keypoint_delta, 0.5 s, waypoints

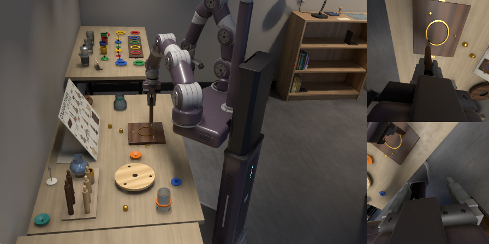R 60 812 1714, 0 100 0, 46 0 89, 94. L -123 931 1710, -1 100 -1, -100 -1 -7, 21. Base. Camera 1103, 3 52 85, 100 -6 0

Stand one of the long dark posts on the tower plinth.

R499500499 L500501500509499501490499500 B500500500
